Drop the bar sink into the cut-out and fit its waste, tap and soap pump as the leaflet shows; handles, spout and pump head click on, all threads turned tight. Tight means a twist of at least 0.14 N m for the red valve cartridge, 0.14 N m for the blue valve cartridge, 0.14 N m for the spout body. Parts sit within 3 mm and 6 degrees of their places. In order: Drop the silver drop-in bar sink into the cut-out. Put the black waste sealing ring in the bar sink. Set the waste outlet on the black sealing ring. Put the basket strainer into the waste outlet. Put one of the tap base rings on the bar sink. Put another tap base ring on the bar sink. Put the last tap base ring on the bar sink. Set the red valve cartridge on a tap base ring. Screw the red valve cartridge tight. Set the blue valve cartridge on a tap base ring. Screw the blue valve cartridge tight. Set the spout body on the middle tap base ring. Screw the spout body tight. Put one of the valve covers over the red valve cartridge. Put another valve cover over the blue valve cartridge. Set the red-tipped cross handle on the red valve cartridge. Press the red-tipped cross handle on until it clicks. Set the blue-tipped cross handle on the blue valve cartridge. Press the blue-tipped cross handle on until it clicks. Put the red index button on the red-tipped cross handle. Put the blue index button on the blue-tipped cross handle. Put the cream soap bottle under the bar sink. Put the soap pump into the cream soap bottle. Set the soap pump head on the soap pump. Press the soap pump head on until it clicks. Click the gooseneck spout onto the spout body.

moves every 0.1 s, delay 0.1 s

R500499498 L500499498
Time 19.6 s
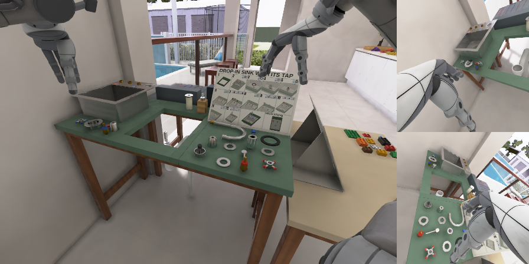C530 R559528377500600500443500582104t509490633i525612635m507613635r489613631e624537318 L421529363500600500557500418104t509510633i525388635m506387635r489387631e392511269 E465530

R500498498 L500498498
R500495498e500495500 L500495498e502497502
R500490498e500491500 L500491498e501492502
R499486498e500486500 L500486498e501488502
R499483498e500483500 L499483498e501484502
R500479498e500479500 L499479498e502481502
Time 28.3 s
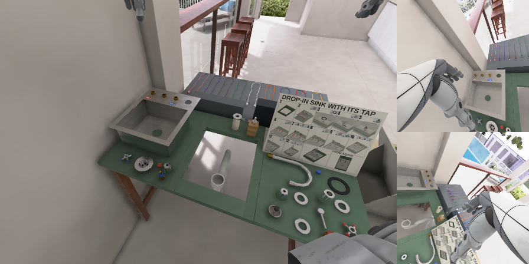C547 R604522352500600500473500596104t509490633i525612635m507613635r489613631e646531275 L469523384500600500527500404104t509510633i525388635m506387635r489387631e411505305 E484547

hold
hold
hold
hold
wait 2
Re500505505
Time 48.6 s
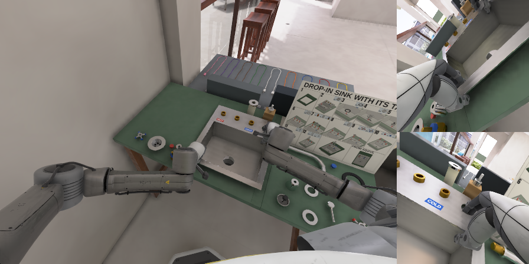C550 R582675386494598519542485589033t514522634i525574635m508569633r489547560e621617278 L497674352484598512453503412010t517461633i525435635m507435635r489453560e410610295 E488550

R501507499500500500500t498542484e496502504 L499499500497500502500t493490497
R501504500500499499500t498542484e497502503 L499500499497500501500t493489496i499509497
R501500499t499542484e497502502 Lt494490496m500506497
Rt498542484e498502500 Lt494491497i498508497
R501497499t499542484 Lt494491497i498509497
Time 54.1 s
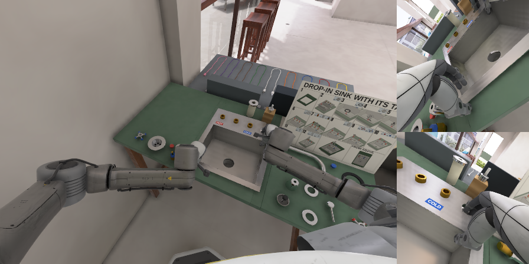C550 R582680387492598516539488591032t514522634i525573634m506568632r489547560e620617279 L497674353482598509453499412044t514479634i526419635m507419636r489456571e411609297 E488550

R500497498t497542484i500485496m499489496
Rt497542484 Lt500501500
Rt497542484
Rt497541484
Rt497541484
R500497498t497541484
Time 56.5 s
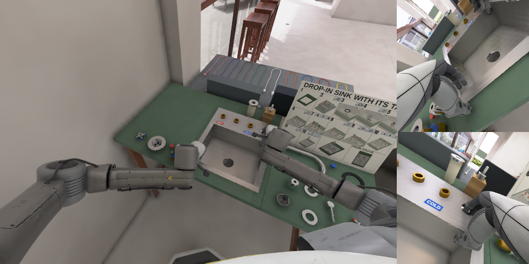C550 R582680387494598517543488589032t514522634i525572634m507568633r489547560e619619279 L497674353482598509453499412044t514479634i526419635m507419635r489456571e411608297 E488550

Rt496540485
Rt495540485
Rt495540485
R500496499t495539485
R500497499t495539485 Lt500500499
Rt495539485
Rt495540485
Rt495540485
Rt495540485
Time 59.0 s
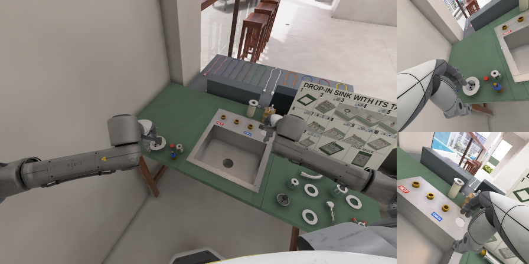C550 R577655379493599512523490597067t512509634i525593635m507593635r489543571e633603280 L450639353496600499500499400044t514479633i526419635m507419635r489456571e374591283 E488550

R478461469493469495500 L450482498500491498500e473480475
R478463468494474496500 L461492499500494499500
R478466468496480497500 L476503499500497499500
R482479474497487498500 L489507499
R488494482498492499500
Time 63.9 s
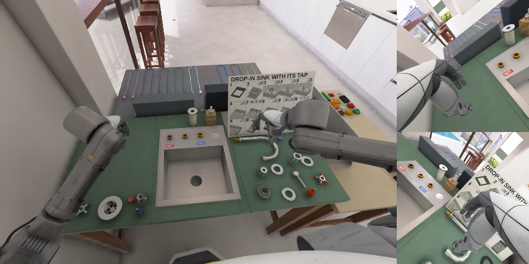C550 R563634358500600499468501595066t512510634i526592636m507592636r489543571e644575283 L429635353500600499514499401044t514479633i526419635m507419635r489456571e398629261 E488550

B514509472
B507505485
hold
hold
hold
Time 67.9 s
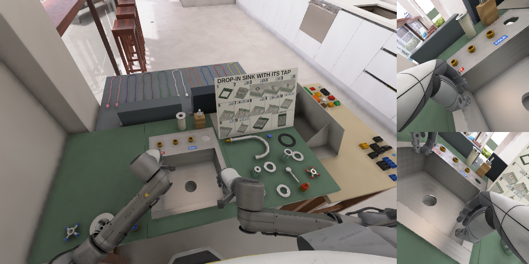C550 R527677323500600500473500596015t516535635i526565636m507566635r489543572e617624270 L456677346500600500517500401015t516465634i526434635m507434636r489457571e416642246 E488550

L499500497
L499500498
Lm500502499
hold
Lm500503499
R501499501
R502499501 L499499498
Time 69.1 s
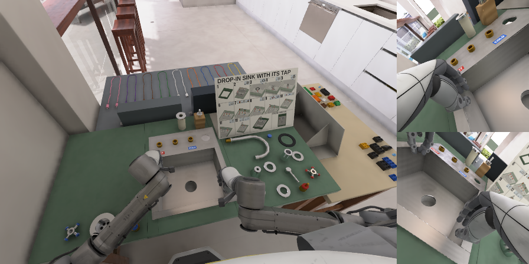C550 R527677324500600500473500596014t516535634i526565636m507565635r489543572e618623271 L456677345500600500517500401015t516465634i526434635m508433636r489457571e415642245 E488550

Rm499503500 Lm499504498
Lm499503499
hold
hold
R498500499m499500500 L501499499m499502500
R494500502 L504499497
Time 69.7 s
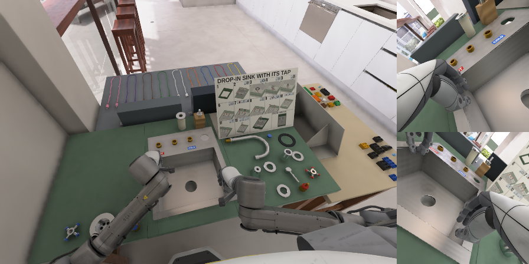C550 R527677324500600500473500596015t516535634i526565636m507567635r489543572e618623271 L456677344500600500517500401014t516465634i526434635m507435635r489457571e415642245 E488550

R492499514 L507499486
R491499527m501499500 L508499472m500500501
R490498537e487499530 L509499461m501498500e499505471
R489498542e486497533 L509500456m501498500
R489498544e485496532 L510500455
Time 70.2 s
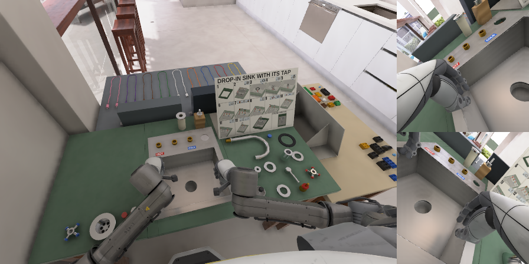C550 R524677335500600500473500596015t516535634i526565636m507566635r489543572e613624279 L459677334500600500517500401014t516465634i526434635m506436635r489457571e416644237 E488550

R489499543e484496530 L510500455
R490499540e484497527 L510500458
R491498535e486497523 L508500462
R495498523 L504500474
R500498512 L501500485
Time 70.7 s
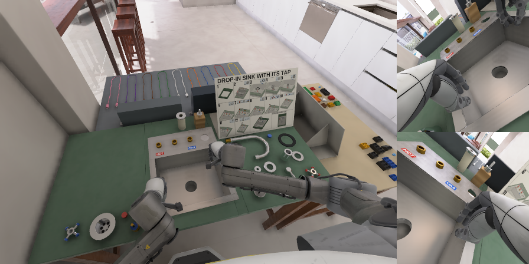C550 R518677357500600499473501596015t516535634i526565636m507566635r489543572e605622294 L465677312500600501517501401014t516465634i526434635m507435635r489457571e417645218 E488550

R503499504 L498500494
R504499501 L496499498
R503500498 L496499500
L496499500
R502499498
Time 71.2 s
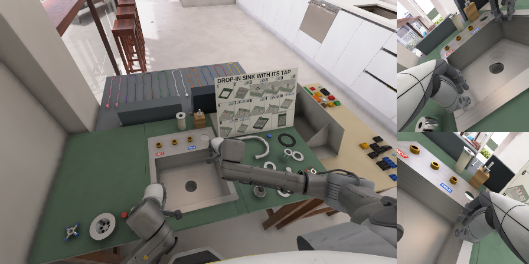C550 R519677360500600500473500596015t516535634i526565636m507566635r489543572e605621295 L464677308500600500517500401014t516465634i526434635m507435635r489457571e416645215 E488550

Rm499499500
Lm499500500
Rm499499500
Rm499499500
R502500498 Lm499501500
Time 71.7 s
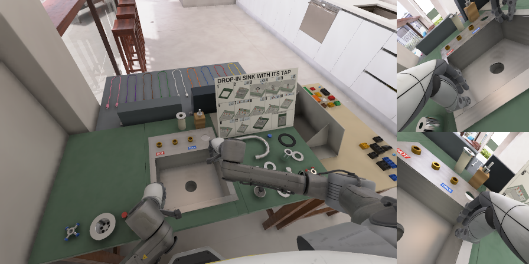C550 R519677360500600500473500596014t516535634i526565636m507566635r489543572e605621295 L464677309500600500517500401015t516465634i526434635m507433635r489457571e416644215 E488550

L498500500
Lm499502500
hold
hold
R499499496 L500500503
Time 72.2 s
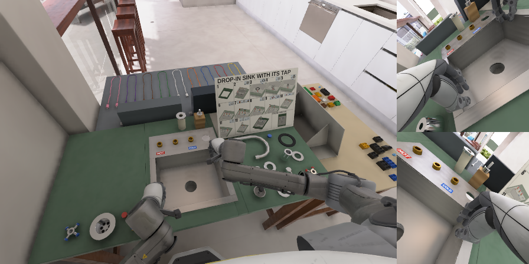C550 R519677360500600500473500596014t516535634i526565636m507565635r489543572e605621295 L464677309500600500517500401015t516465634i526434635m507433636r489457571e416644215 E488550

R497499491m500501500 L501500509m499503499
R499500478 L498500522
R504500465 L494499534m500500499
R509499455e516503473 L492498541m501499500e498499538
R510499451e518502471 L491498544e497497540
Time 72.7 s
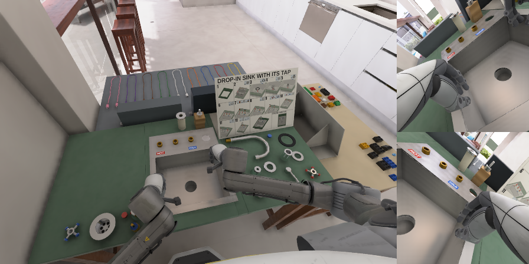C550 R520677349500600500473500596014t516535634i526565636m506565635r489543572e607623290 L462677320500600500517500401014t516465634i526434635m506436635r489457571e417645223 E488550

R510500450e517502469 L490499545e497496540
R510500451e515502468 L490499544
R508500458e512501472 L491499538
R507500469e509500479 L492498530
R506500482e507498489 L494499517
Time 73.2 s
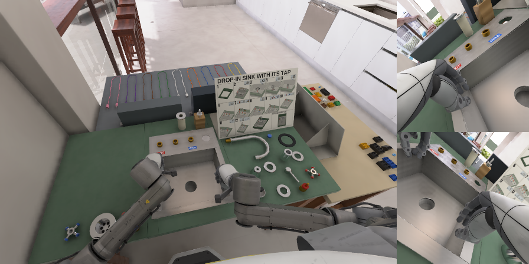C550 R525677325500600500473500596014t516535634i526565636m506565635r489543572e615624273 L458677343500600499517499401014t516465634i526434635m507435635r489457571e416643243 E488550

R505500493 L494499506
R503500499
R502499501 L497499498
Lm500499500
L498499498
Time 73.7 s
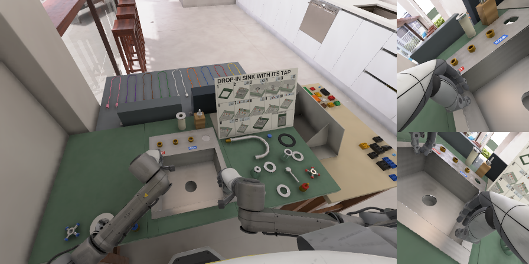C550 R527677323500600500473500596014t516535634i526565636m507566635r489543572e618624270 L456677346500600500517500401014t516465634i526434635m507435635r489457571e415642246 E488550

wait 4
R502500501 L498499498
Lm499499500
hold
Lm499500500
hold
hold
R502499501 L498499498
L497499497m499501500
hold
R502500501 L498500498
Rm499500500
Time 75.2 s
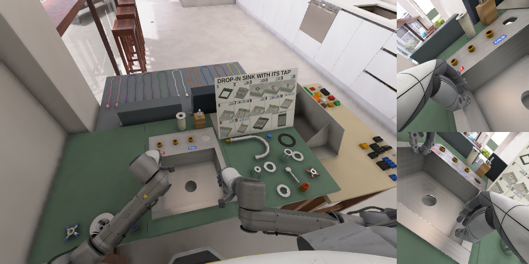C550 R527677323500600500473500596014t516535634i526565636m507566635r489543572e618623270 L456677345500600500517500401015t516465634i526434635m507434636r489457571e415642246 E488550

hold
hold
R500499499 L499499499
R498499498 L501499500
R496500498 L503499500
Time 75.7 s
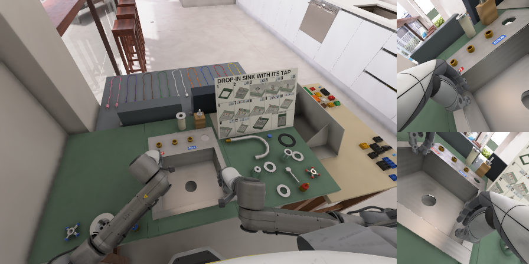C550 R527677323500600500473500596015t516535634i526565636m507567636r489543572e618623271 L456677345500600500517500401014t516465634i526434635m506435635r489457571e415642246 E488550

R495499498 L505498500
R495493498m501499500 L505494500
R496487498 L503488499m501499500
R498482499 L501482499
R499480499 L500479499
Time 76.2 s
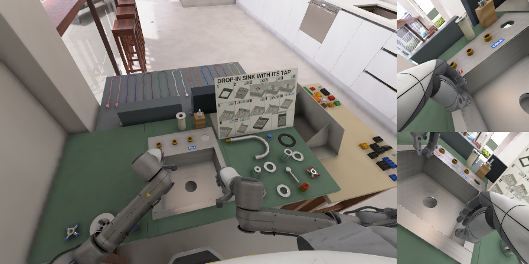C550 R525675323500600500473500596014t516535634i526565636m507566635r489543572e616624271 L458675346500600500517500401014t516465634i526434635m506435635r489457571e417642247 E488550

R499486499 L500485499
R499494499
hold
hold
Rt500499500i500503500m500500499
Rt498490502i499514503m499493494 L499499499
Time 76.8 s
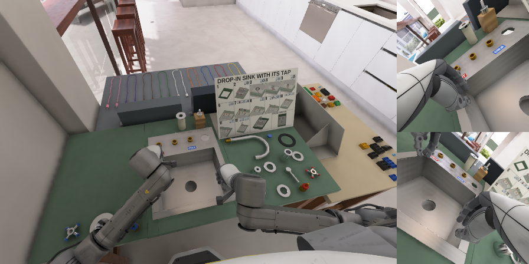C550 R525669323500600500473500596014t516535634i526565636m507565635r489543572e616624272 L458669346500600500517500401015t516465634i526434635m507434635r489457571e417642249 E488550

Rt495474502i498530503m498481474
Rt494462500i496538500m499483458
Rt494465497i492532496m500491457
Rt497478496m501499474
Ri495507497m501499489
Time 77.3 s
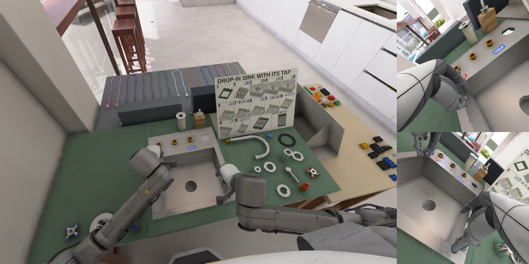C550 R525669323500600500473500596060t510500636i522605637m506546594r489543572e616624272 L458669346500600500517500401015t516465634i526434635m507434635r489457571e417642249 E488550

Rm501500494
hold
R502495500t501505501i499499500
R505488503500502500500t501509501i499496500e505495506
R516485510500504500500t502511501i500494500e512488507
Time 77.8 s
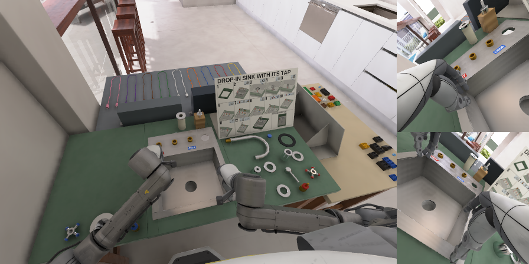C550 R525669323500600500473500596070t509491633i517607636m507547580r489543572e617624272 L458669346500600500517500401015t516465634i526434635m507434635r489457571e417642249 E488550

R531487520500507500500t502511500i500495499e521479505
R541491527500509500500t502510499
R545495530500512500500t502509496
R546498531501516500500t502509493i500497499
R546499531501520499500t503510490i500493496e512487498
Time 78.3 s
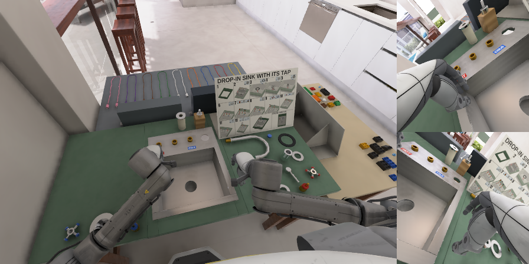C550 R542663334499600499487501599048t512508633i516598636m507547580r489543572e627614274 L458669346500600500517500401015t516465634i526434635m507434635r489457571e417642249 E488550

R546498531500523499500t502510492i500490493e507491501
R546498531500525499500t502510495i500490490e503496502
R546499530501527499500t501508498i500491491e499500503
R546498530501527499500i501491495e497501506
R546498531501526499500i501490498e496502508
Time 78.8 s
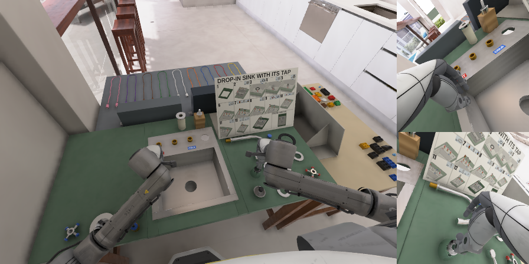C550 R567663351499600499529501596026t515523623i516584626m507547580r489543572e631609273 L458669346500600500517500401015t516465634i526434635m507434635r489457571e417642249 E488550

R546498531500524499500e495501511
R546498531500521499500t500501500i500494500e496499512
R545499530501518498500t500503500i500496500e498496513
R545502530501514498500t501503500
R544506529500511499500t500501500
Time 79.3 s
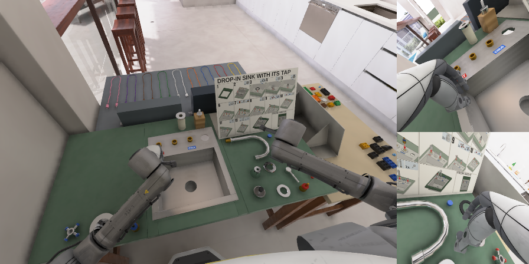C550 R592663368499600499565501576018t516526622i517573624m507547580r489543572e630608278 L458669346500600500517500401015t516465634i526434635m507434635r489457571e417642248 E488550

R535511523500508499500t500506499i501493498m500500499r500500498
R518515512501504499500t500502500i500499500m499500500r500500499
R505514503t500504499i500497499
R500507499t500499500i500503501m500500501r500500501
Rt500499500
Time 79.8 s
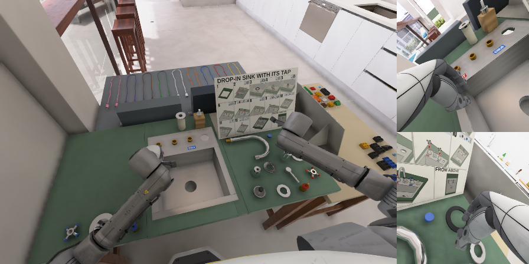C550 R606669378500600500573501568011t516531622i518569623m506547580r489543571e628608281 L458669345500600500517500401015t516465634i526434635m507434635r489457571e416642248 E488550

Rt500499500
hold
R499502499500501500500
R499505499
R499510499
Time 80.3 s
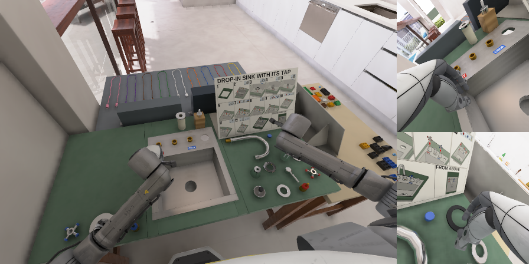C550 R606670378500600500574500568012t516530622i518571624m507547580r489543571e627609281 L458669346500600500517500401015t516465634i526434635m507434635r489457571e416642248 E488550

R499514499
R499515499
R500512499e496503502
R500507499
hold
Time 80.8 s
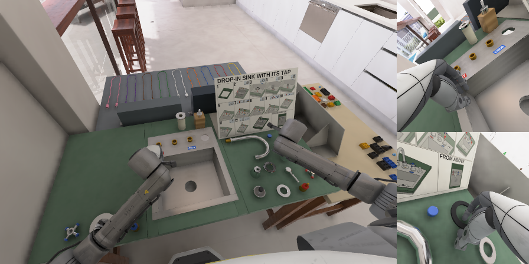C550 R606677378500600500574500567012t516530622i518570623m507547580r489543571e625612281 L458669346500600500517500401015t516465634i526434635m507434635r489457571e417642248 E488550

Ri499501501
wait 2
Rt500503500i500498501
Rt500504500i500497501
Ri500496501
Rt501504501
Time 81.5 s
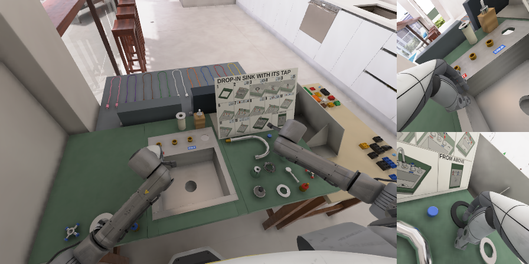C550 R607677379500600500574500567010t517532622i518569623m507547580r489543571e625611281 L458669346500600500517500401015t516465634i526434635m507434635r489457571e417642249 E488550

Rt501504501i501496501
Rt501504500i501496501
Rt501505500i501496501
Rt501505500i500496501
Rt501505500i500496501
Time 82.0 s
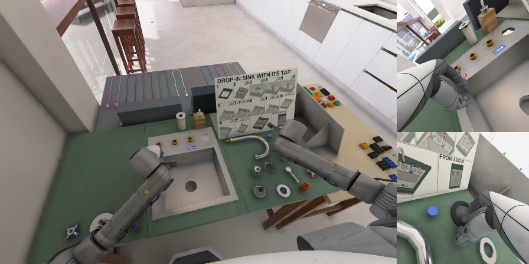C550 R607677379500600500574500567002t518538622i519564623m507547580r489543571e625611281 L458669346500600500517500401015t516465634i526434635m507434635r489457571e417642249 E488550

Rt500502499i500499499
Rt500504498i500496498m500500498r500500498
Rt500504498m500500497r500500497
Rt500505499i500495499m500500496r500500497
R499501498t500505499i501495499m500500496r500500497
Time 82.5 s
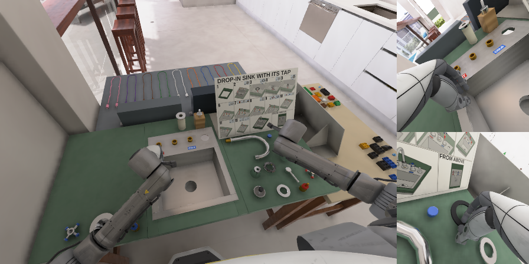C550 R607677379500600500574500567000t518540622i519563623m507547579r489543570e625611281 L458669346500600500517500401015t516465634i526434635m507434635r489457571e417642249 E488550

Rt500505499r500501497
R499501498
hold
hold
R499493498
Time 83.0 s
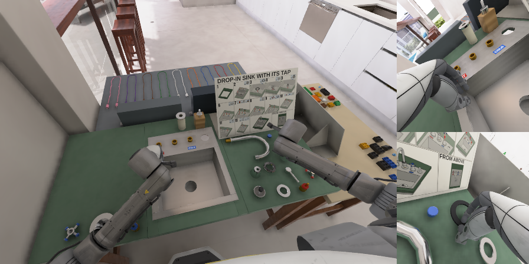C550 R606677379500600500574500567000t518540622i519563623m507547575r489544566e625611281 L458669346500600500517500401015t516465634i526434635m507434635r489457571e417642249 E488550

R497485498500498500500
R489472496500493500500t500506498i500495498m500500499r500500499
R477466491500489500500t500506498i501494498m500501498
R464472485500485500500t500507497i501493497m500501497r500501498e509489499
R453483482500481500500t500508497i501492496r500501498e504494500
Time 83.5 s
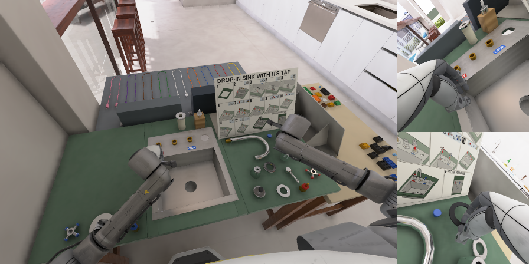C550 R600666376500600500566500575000t518541623i519563624m507547573r489544565e629608280 L458669345500600500517500401015t516465634i526434635m507434635r489457571e416642248 E488550

R448493481500477500500t500509497i501491496m500500497r500501498e501499500
R446499481500473500500t500510496i502490495r500501498e501500500
R446501481500467500500t500510496i502489495m500500497r500501498e502496501
R446501481499463501500t500510496m500501498r500501498e504492504
R446501481499459501500t500510496e506487507
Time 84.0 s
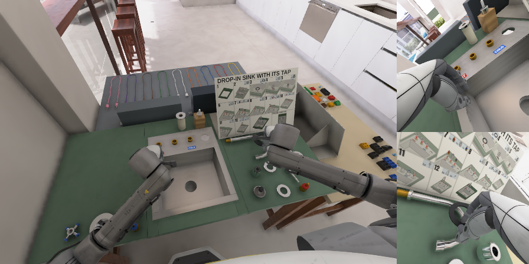C550 R573664366501600500522499598000t518541623i519563624m507548569r489546562e631606279 L458669346500600500517500401015t516465634i526434635m507434635r489457571e417642248 E488550

R447501481500456501500t500511496e506484512
R449501482500454501500t500511496m500500499r500500499
R451501482499453501500t500511496
R452501483499453501500t500511495
R452501483499453502500t500510495
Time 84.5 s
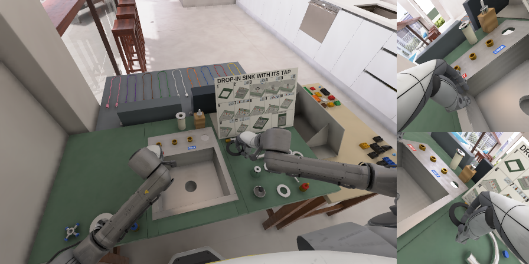C550 R546665357502600500444501583000t518541623i519563624m507549568r489547560e632597288 L458669346500600500517500401015t516465634i526434635m507434635r489457571e417642249 E488550

R451502482499454502500t500510495
R449504482499455501500t500510496
R448508482500456501500t500510496i502489494
R448511482499459501500t500510496
R450518483499464501500t500510496
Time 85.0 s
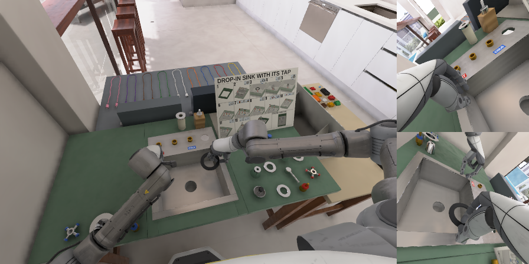C550 R520669348500600501401500515000t518541623i519563624m507549568r489547560e622586312 L458669346500600500517500401015t516465634i526434635m507434635r489457571e417642248 E488550

R453525484499469500500t500510496
R461534486500474500500t499510496
R470542489500478500500t499510496
R483548493500482500500t499510496
R492548496500485500500t499510496
